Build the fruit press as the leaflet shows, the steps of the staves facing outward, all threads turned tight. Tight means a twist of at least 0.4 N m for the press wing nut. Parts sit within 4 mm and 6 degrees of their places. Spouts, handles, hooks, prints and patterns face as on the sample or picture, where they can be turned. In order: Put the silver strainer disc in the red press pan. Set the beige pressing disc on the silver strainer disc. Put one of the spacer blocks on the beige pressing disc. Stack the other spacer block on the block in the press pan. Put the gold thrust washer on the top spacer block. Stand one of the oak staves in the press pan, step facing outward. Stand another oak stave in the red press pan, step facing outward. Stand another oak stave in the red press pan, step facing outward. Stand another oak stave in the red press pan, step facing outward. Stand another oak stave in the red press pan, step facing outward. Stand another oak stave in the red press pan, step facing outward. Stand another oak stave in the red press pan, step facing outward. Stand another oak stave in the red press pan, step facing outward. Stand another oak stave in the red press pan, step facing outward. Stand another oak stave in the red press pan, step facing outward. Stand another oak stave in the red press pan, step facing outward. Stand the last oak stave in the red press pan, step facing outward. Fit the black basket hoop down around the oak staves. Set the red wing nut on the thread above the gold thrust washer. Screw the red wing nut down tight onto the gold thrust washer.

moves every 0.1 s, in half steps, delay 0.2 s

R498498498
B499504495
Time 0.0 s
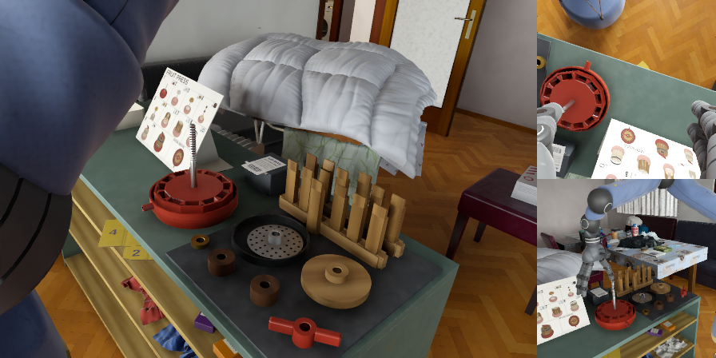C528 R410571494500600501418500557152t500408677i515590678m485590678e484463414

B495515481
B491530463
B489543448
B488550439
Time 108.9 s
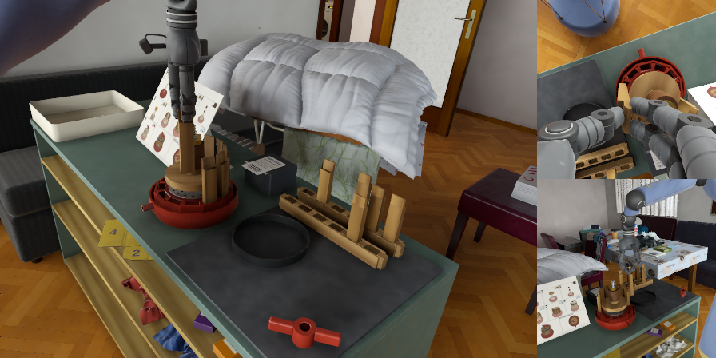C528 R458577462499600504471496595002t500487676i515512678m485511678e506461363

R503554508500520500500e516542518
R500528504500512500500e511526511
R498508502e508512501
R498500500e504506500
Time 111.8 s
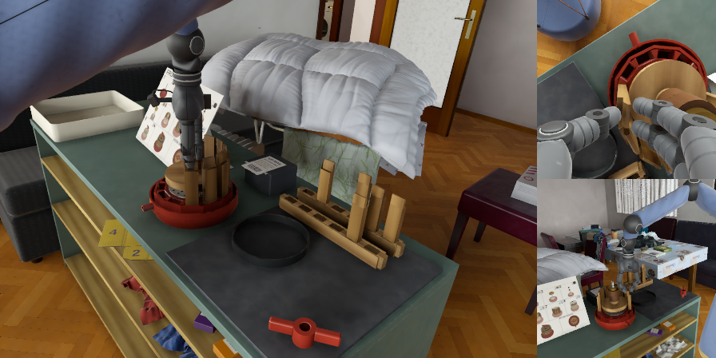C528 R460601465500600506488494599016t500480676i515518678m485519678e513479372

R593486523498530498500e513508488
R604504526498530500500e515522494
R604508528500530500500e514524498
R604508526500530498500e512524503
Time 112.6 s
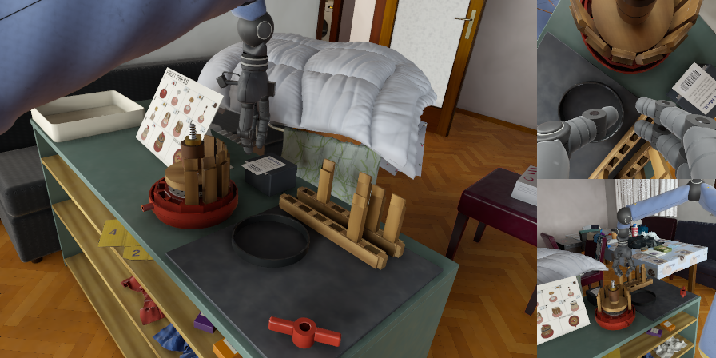C528 R498595473501600503529497596020t500478676i515521678m485521678e516481367

R600510525500530498500e499530526
R602508526500530498500e498534530
R602506526500530500500e494536537
R596510525500528500500
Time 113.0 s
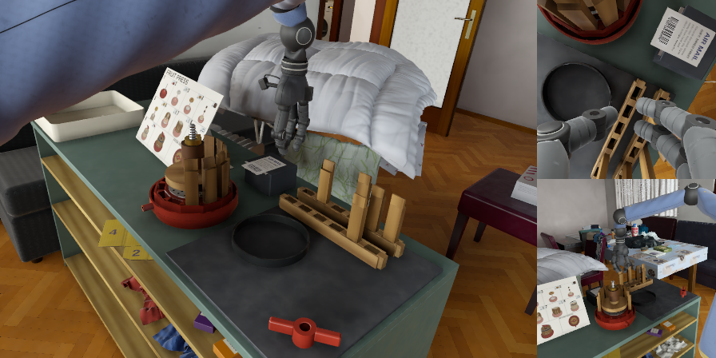C528 R521598479501600502550498587020t500478676i515521678m485521678e517487371

R585510522500524498500
R560514515500518498500
R533516510500514498500
R511510505
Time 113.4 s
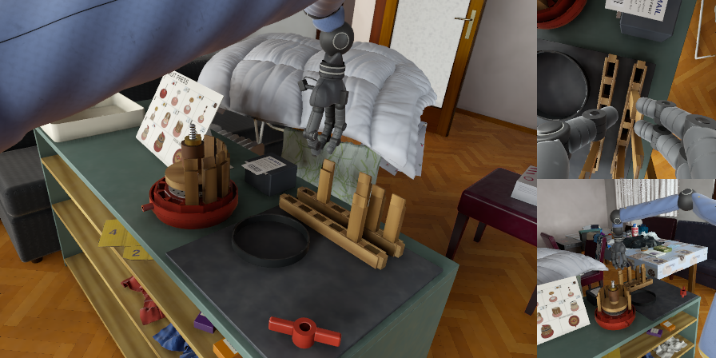C528 R542600484499600501566500575020t500478676i515521678m485521678e515494378

R500504500
hold
hold
R494514501
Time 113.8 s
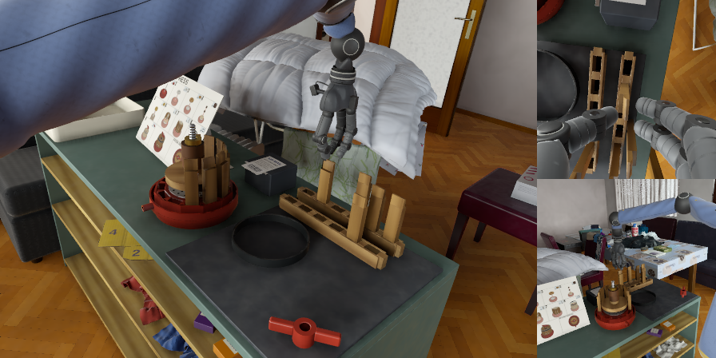C528 R547603485500600501571500570020t500478676i515521678m485521678e515497381

R494530501t500504500i500496500m500495500
R496536500i500495500
R498528500t500504500m500495500
R496516500t500504500i500495500m500494500e497512508
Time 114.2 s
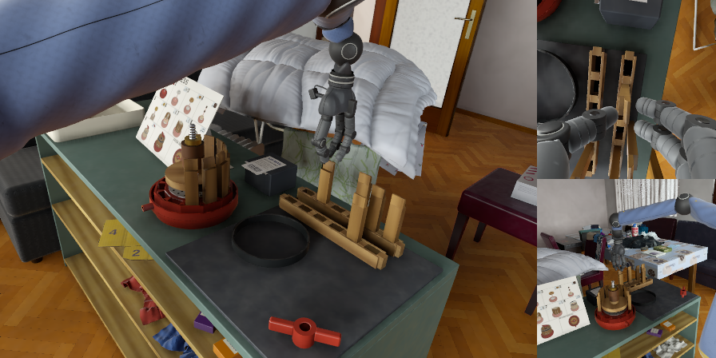C528 R547606485500600501571500571019t500479676i515520678m485520678e516499381

R496504500t500504500i500495500m500494500
Rt500504500i500495500m500494500
Rt500499500i500495500m500494500
Rt500505498i500496498m500495498
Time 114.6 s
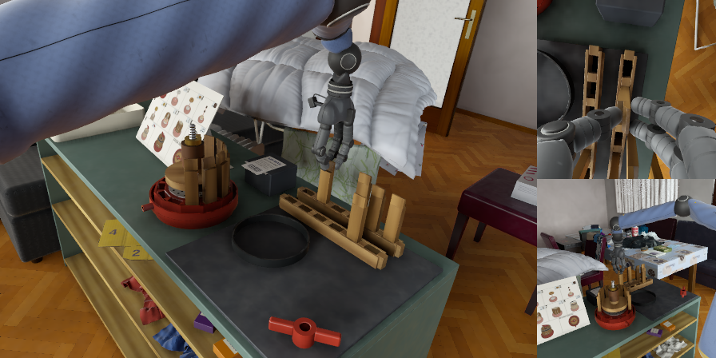C528 R547611485500600501571500571007t500484676i515514678m485513678e516501381

Rt500517492i500488494m500488494
R496496500t500528485i500481490m500481489
R496480500t500530484i500479490m500479489
R496458498i500479490
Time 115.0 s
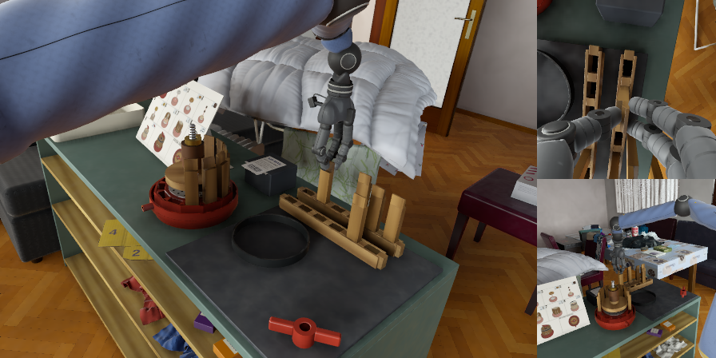C528 R547611485500600501571499571004t500484676i515512678m485510678e516501381

R498430498t500528485
R496410498500498498500e479456507
R484396498500494498500e466428504
R467398494500494500500e466424498
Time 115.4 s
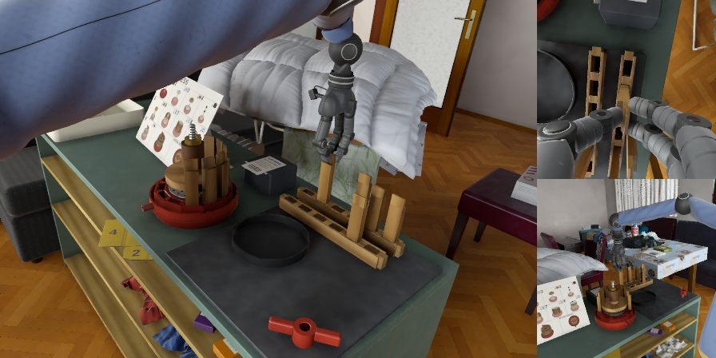C528 R547603485500600501571499571002t500486676i515511677m485510678e515497380

R446408488500494500500e476438487
R428422484500492500500e483444478
R411438482500492500500e479436476
R403450481500492500500e479440476
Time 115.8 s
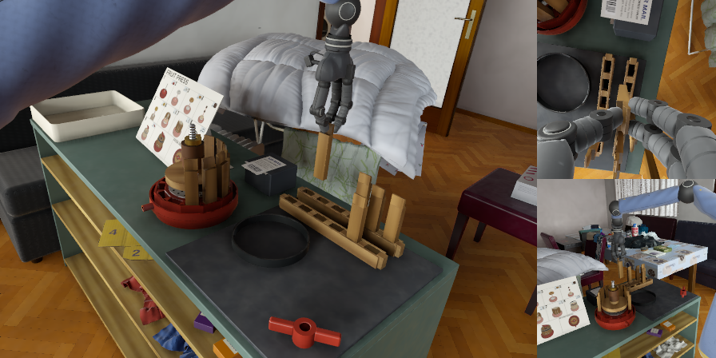C528 R540583484501600502568498573002t500486675i515511677m485510678e510481377

R397460478498494500500e487458475
R395466478500494502500e493470479
R395470478500492502500
R397470478500492502500
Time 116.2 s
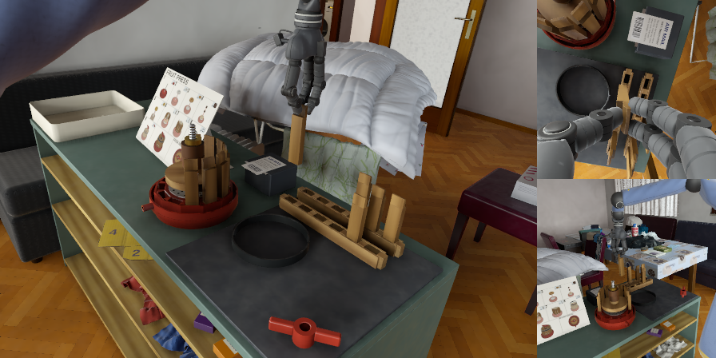C528 R521572480502600502564497577002t500486675i515511677m485510678e506467369

R395470478500492502500e491478489
R393470480498492502500
R393470480498494500500
R395472480500494500500e488482497
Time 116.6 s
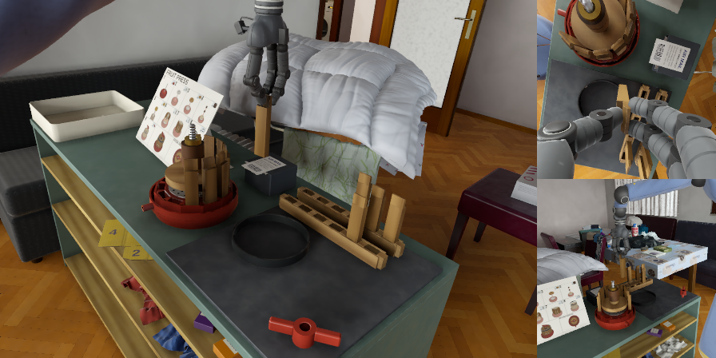C528 R499566475502600503559496581002t500486675i515511677m485510678e505461364

R395470480500492502500e483478496
R395468478500492502500e482480500
R395472478500494502500e482484504
R395476480500494502500e481486508
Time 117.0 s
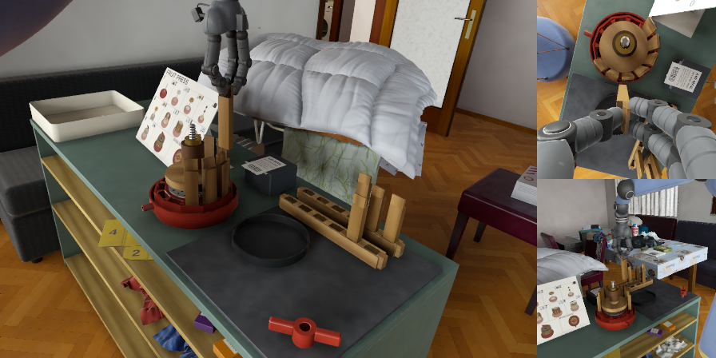C528 R477560470503600503555496584002t500486675i515511677m485510678e501455362

R395490482500492502500e484492514
R399512484500492502500e489504523
R426548489500492500500e502524532
R459580495498492500500e516544536
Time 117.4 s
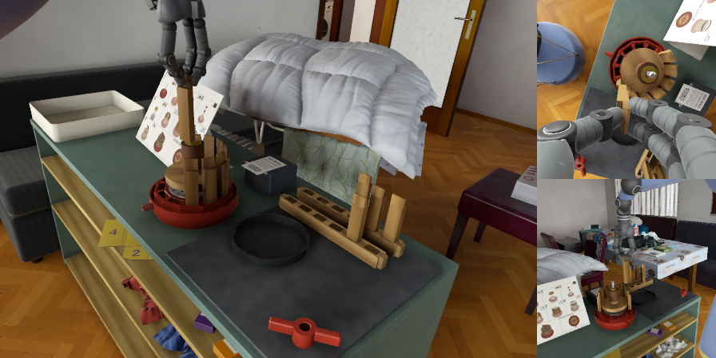C528 R455556466502600504550495586002t500486675i515511677m485510678e497451363

R490598503500494502500e526556533
R507602507500494502500e530560529
R513598505500494500500e529560527
R511588505502494500500e527558525
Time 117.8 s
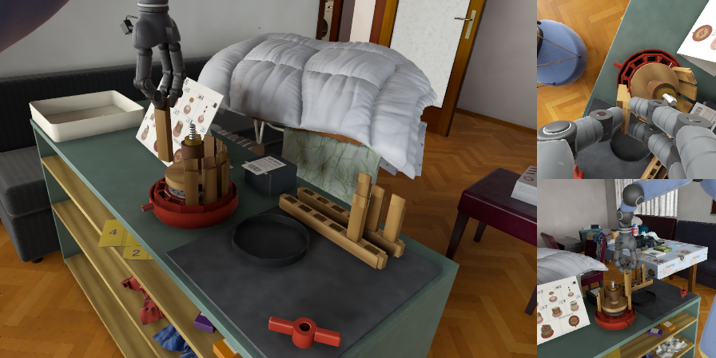C528 R446571465502600504546495589002t500486675i515511677m485510678e498458370

R509566505502494500500e530558519
R504542504e526548513
R502520502
hold
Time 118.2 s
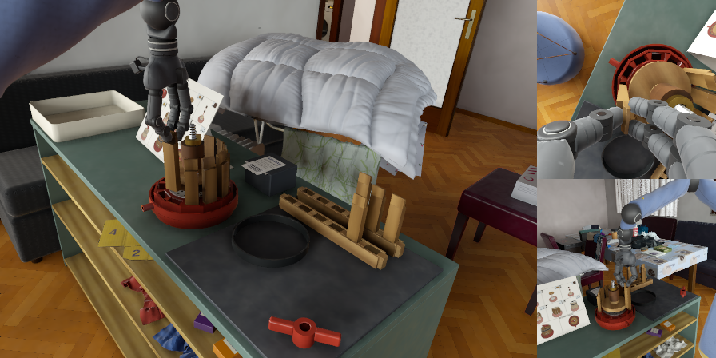C528 R449590466502600504541495591002t500486675i515511677m485510678e504470376

hold
hold
R496502502500496500500
R498510504500494502500
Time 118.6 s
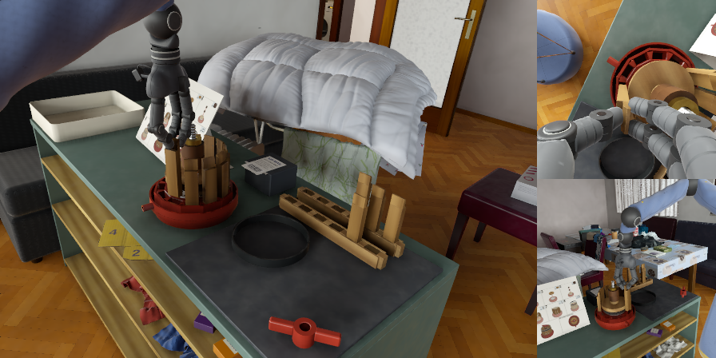C528 R449593466502600505541495591002t500486675i515511677m485510678e505473376

R498516502
R498518500
R496518500
R496516500
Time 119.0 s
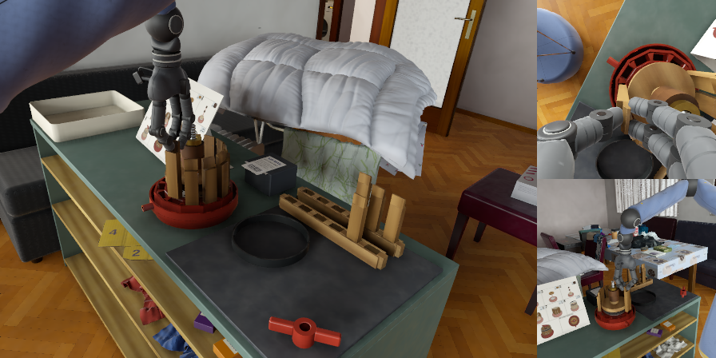C528 R449595466501600505539495592002t500486675i515511677m485510678e506474377

R496508500
hold
hold
R498516500t500521490i500483493m500484493
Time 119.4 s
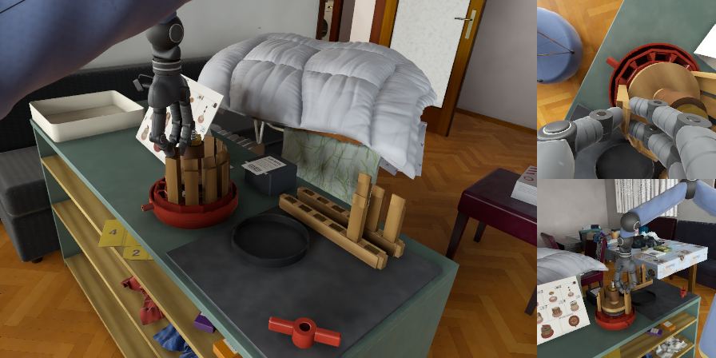C528 R449598467501600505539495592002t500486675i515511677m485510678e507477378

R498534500t500507497i500494498m500494498e503520512
R498534500t500499500i500501500m500501500
R498520500t500498500i500502500m500502500
R496510498t500497500i500503500m500503500
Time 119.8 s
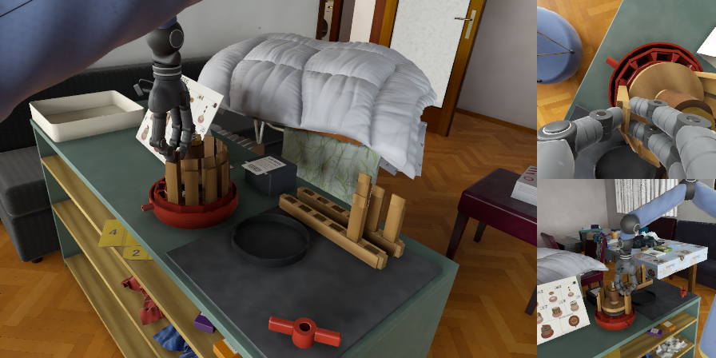C528 R449602466501600505539496592003t500486676i515512678m485511678e507479379

R496498498500498500500t500501499i500499499m500499499
R498478500500496500500t500496500i500505500m500505500
R502460500500492500500t500494500i500506500m500507500
R512448499500482500500m500508500
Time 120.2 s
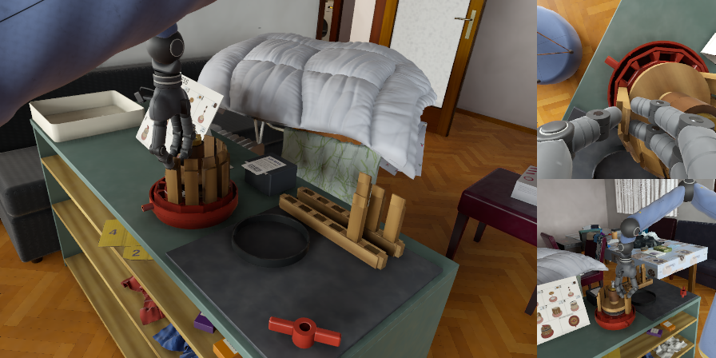C528 R449605466501600505538496592008t500483676i515514678m485513678e507480380

R526448495498470500500t500498501i500504500
R543458493498464500500t500500501e502466466
R557474491500462498500
R565488488500462498500
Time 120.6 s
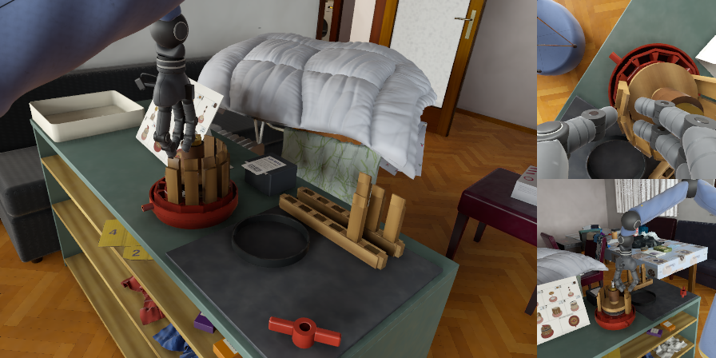C528 R452596466500600504526496597020t500477676i515520678m485520678e507475375

R567498486500460500500
R567502488500460500500
R567502488500460498500e513494472
R567502488498462498500e509490475
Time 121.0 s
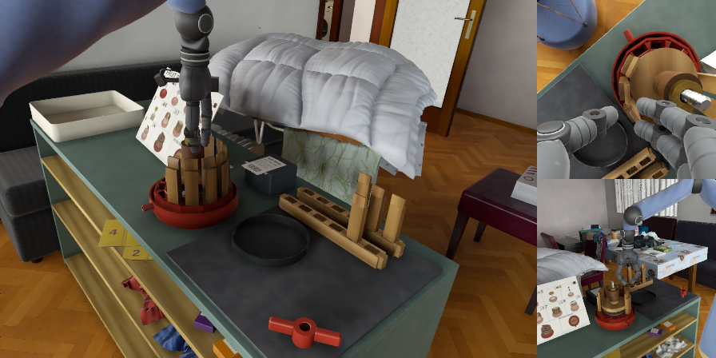C528 R466593463499600504497496600020t500478677i515521678m485521678e510470367

R565502488500462498500e509494475
R567502488500462498500e511496475
R569502486500462498500e509496477
R567502488500460498500e508496481
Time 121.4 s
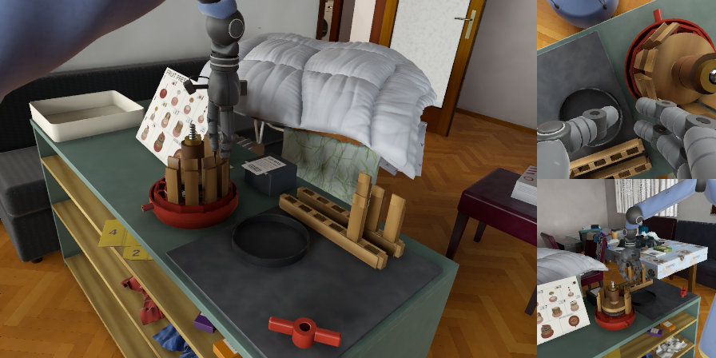C528 R481594461499600503468497595020t500478677i515521678m485521678e513469360

R565502488500460498500e506498483
R567502488500460498500e504496485
R567502488500462498500e504496485
R567502488500462498500e505498489
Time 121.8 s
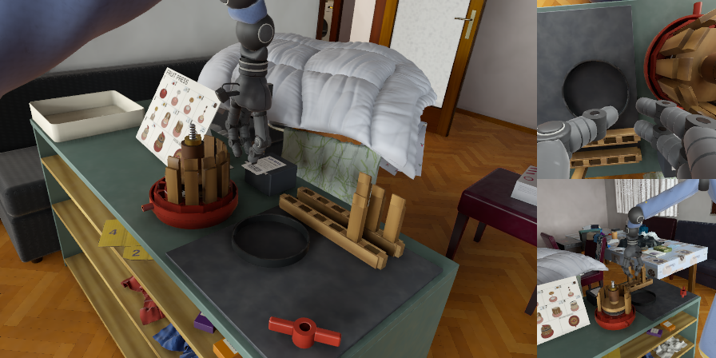C528 R496595458499600502443497582020t500478677i515521678m485521678e514467355

R567502486500460498500e503498492
R567502488500460498500e509506491
R567502488500460498500e521524487
R567502488500462500500e527534487
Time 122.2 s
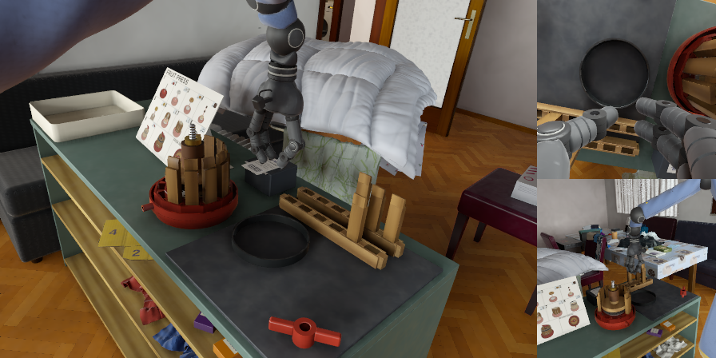C528 R511596455499600502421498562020t500478677i515521678m485521678e515466352

R567504488500462498500e529538487
R565502488500460498500e525534489
R565502488500460498500e525536491
R567502488500460498500e521534491
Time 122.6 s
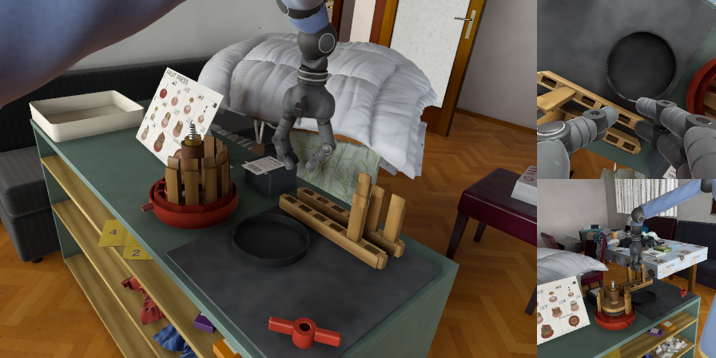C528 R526597453498600501407498537020t500478677i515521678m485521678e520471348

R565502488500462498500e521536493
R567502486500462498500e516528498
R567502488500460498500e508516501
R567502488500460498500e510522503
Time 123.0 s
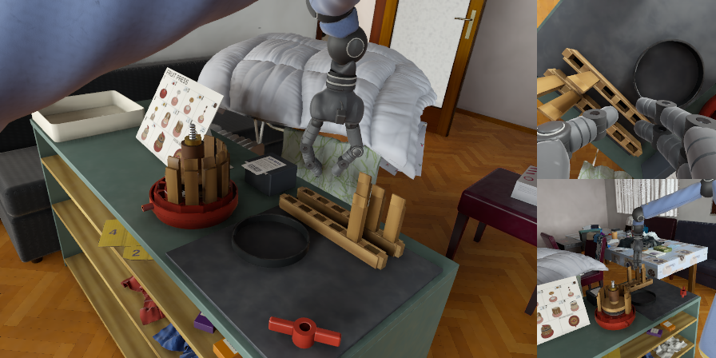C528 R541598450499600501400499508020t500478677i515521678m485521678e524477346

R565502488502462498500e512526503
R567502488502462498500e507518505
R567500488502460498500e507522509
R565500488500460496500e509528509
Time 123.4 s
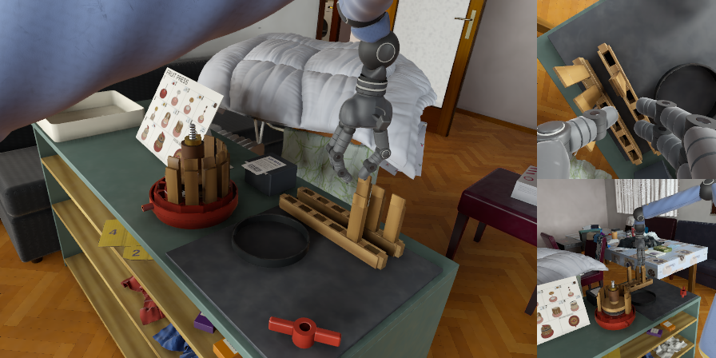C528 R556599447499600500402499479020t500478677i515521678m485521678e527481345

R565502488500462496500
R563504489500464498500e504522516
R555504489500466498500e510534513
R537510492500474498500
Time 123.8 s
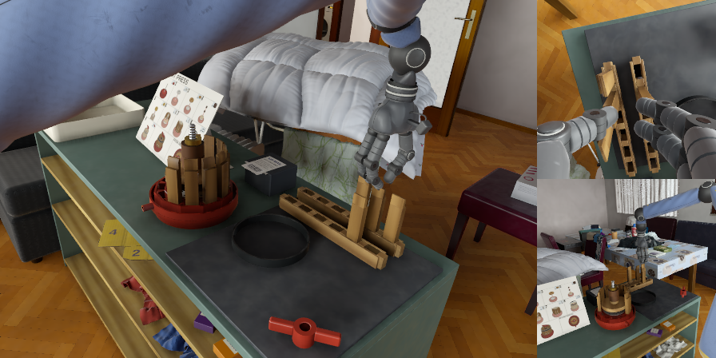C528 R571600445500600500412500452020t500478677i515521678m485521678e528484346

R520514496502482498500
R506508499
hold
R496496500500500500500
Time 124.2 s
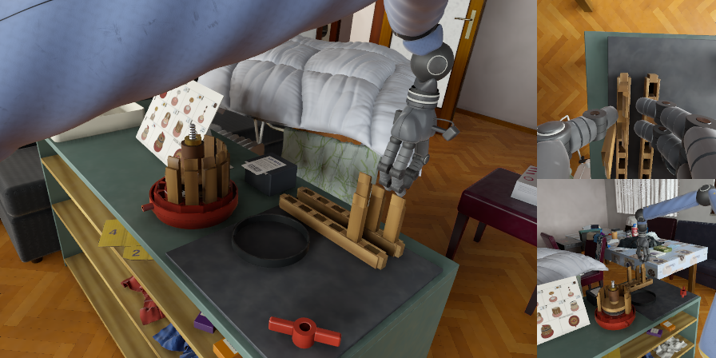C528 R580602443500600501424500435020t500478677i515521678m485521678e529488347

hold
hold
R498514500
R498528498500500498500t500505500i500497500m500496500
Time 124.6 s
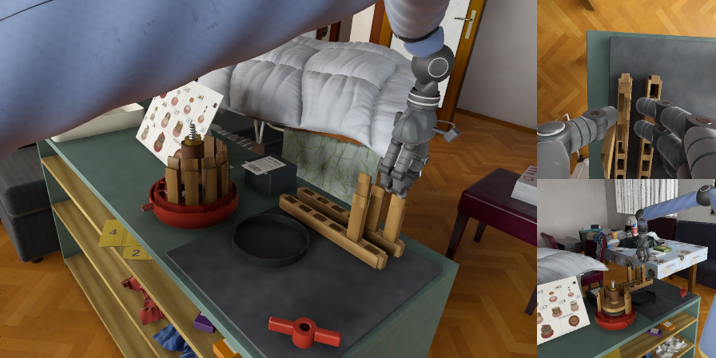C528 R580603443500600501424501435020t500478677i515521678m485521678e529489347

R498534498i500496500
R496528500t500505500m500496500
R496518500t500505500i500496500m500496500
Rt500505500i500496500m500496500
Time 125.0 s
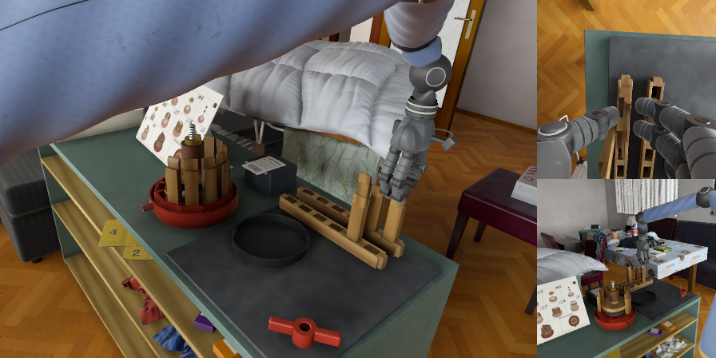C528 R581608443501600501424501435015t500481677i515519678m485519678e530491347

Rt500505500i500496500m500496500
Rt500503500i500496500m500495500
Rt500506498i500496499m500496499
Rt500517492i500488495m500488495
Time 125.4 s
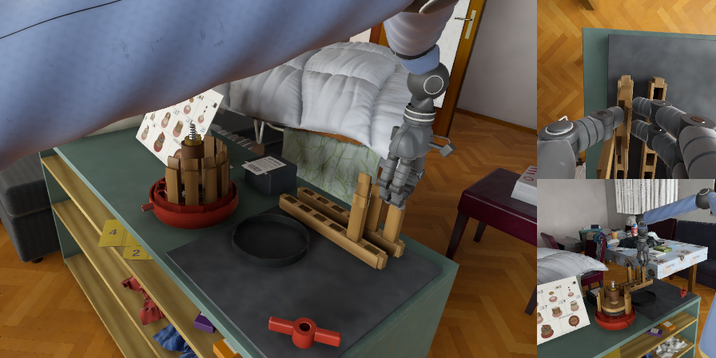C528 R581611443501600501424501435006t500486677i515515678m485515678e531493347

R496494500t500527484i500480490m500481490
R496478500t500529483i500478489m500478489
R498458500500498500500t500529483i500477489m500477489
R498432500500492500500t500528484
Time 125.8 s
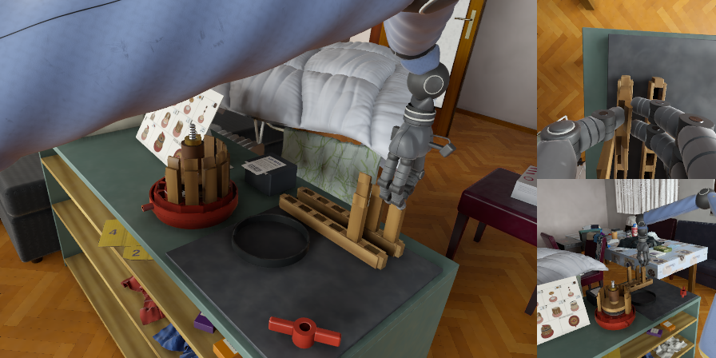C528 R581611443501600501424501435003t500488676i515514678m485513678e531493347

R496416498498482500500
R496406500498474500500
R496406502500466500500
R498408500500462500500
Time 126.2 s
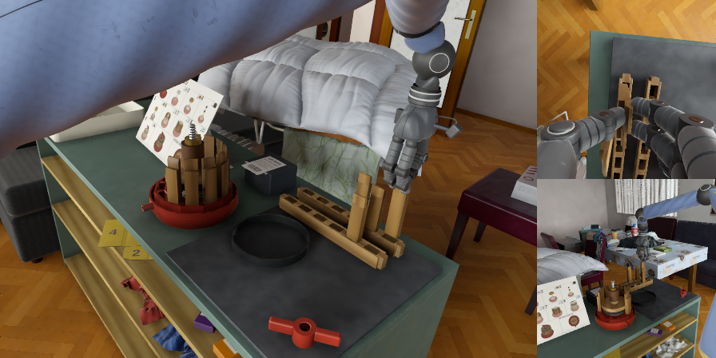C528 R581598443500600501429501430002t500489676i515513677m485513678e528486347

R498408498498462500500e462448523
R488408501498462500500
R477410507500462500500
R459422509500462500500
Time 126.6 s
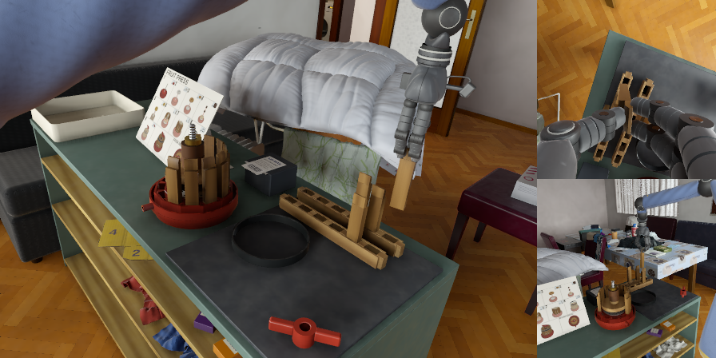C528 R580579443500600500450500414002t500489676i515513677m485513678e522474348

R441436511498462498500
R423454515498464500500
R416468518498464500500
R414482518500462500500
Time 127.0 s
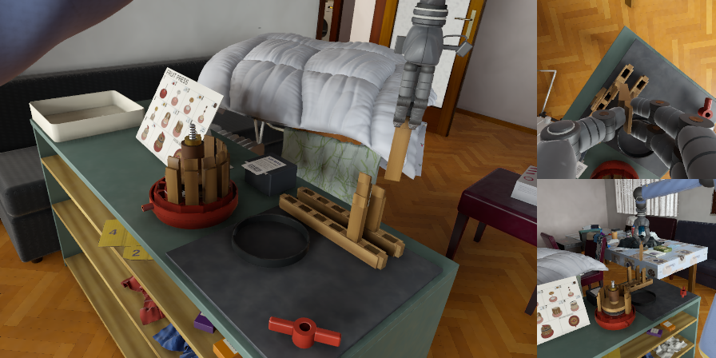C528 R573563444501600500476500403002t500489676i515513677m485513678e514462348

R410488519500462500500
R408494519498464502500e490490501
R408496519498464502500e498500502
R408498521500462502500
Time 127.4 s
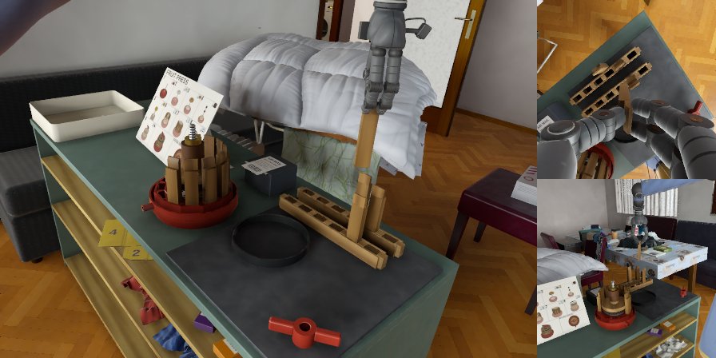C528 R555559448502600500504500400002t500489676i515513677m485513678e509454346

R410496519500462500500
R410494519500462500500
R410494519498462500500
R408496519498462502500
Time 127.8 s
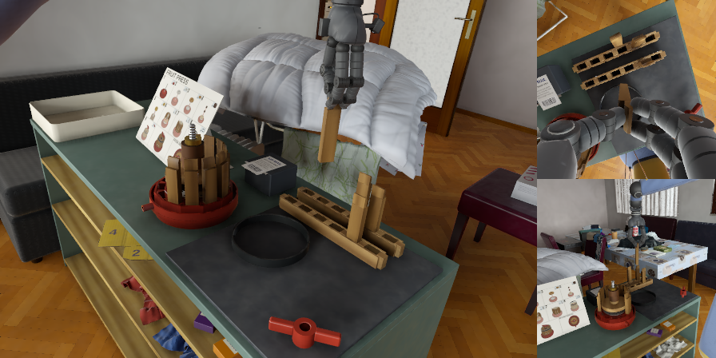C528 R536559452502600500531499405002t500489676i515513677m485513678e506451346

R410498519500464502500
R410496519500464502500
R410494519500462500500
R410496519500462500500
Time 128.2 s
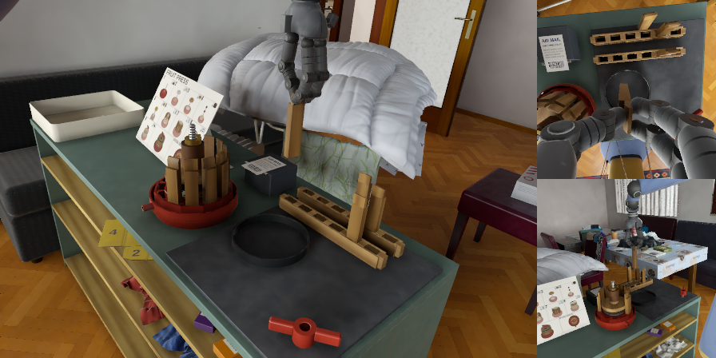C528 R517558456502600499556498417002t500489676i515513677m485513677e501447348

R410496519500464500500
R410496519500462502500
R410496519500462502500e469486524
R410498519500462500500
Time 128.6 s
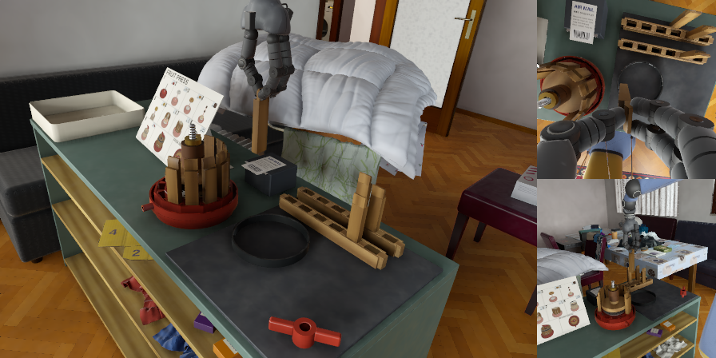C528 R498558460503600500577497436002t500489676i515513677m485513677e495443352

R410496519500464500500
R408496519500464500500
R412496518500464500500
R412498518500462502500
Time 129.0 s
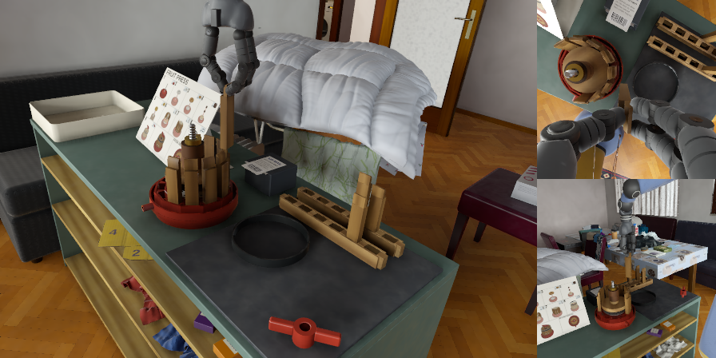C528 R479558464504600500592497460002t500489676i515513677m485513677e488439357

R410498519500462502500
R410502519500462500500
R410506519500462500500
R414518518500462500500
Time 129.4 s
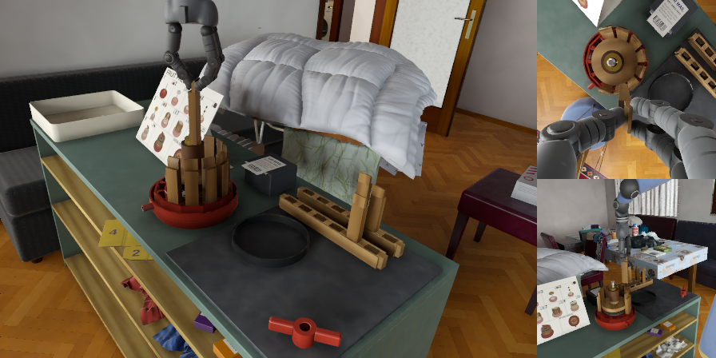C528 R461558468503600501599497487002t500489676i515513677m485513677e480436362

R419532516500464500500
R437554513500464500500e481514543
R461570511500462502500e493522541
R484580504500462502500
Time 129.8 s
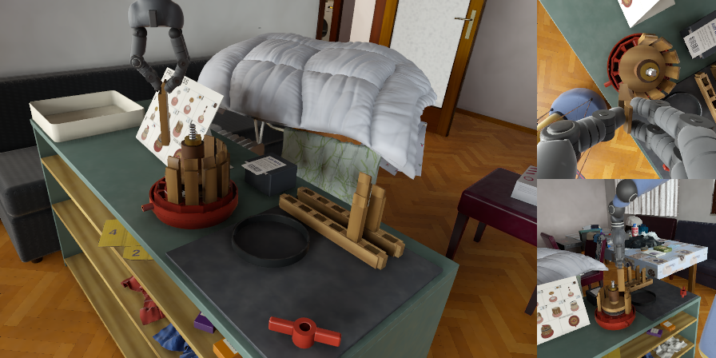C528 R442562472504600502599496515002t500489676i515513677m485513677e472436370

R504584500502464500500
R512580497502466500500
R513574494502468500500
R508554497502474500500
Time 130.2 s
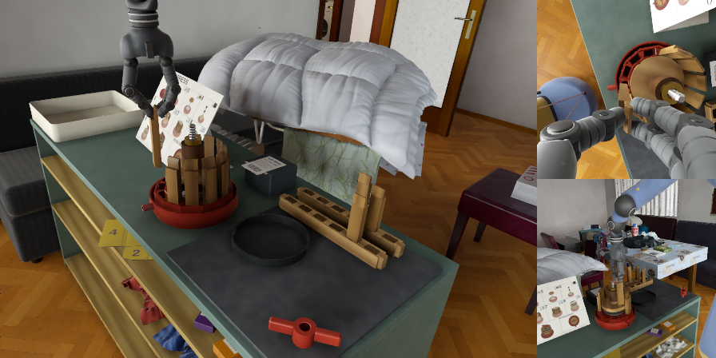C528 R438579473504600502591496541002t500489676i515513677m485513678e471441378

R504536500500482500500
R500518500
R500504500
hold
